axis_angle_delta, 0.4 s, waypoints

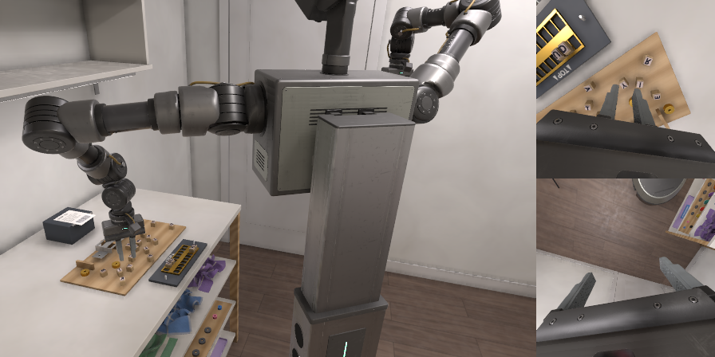R 418 -446 492, 0 0 -100, 0 100 0, 110. L 246 533 72, 0 0 -100, -23 97 0, 24. Base. Camera -763 423 742, 87 -29 -39, -29 -95 4

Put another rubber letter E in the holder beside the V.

right position: 0.1 -0.1 -0.1
left position: -0.3 7.0 -1.6; rotation: 0.00 -0.01 1.00 22.8
base: 0.0 0.0 0.0
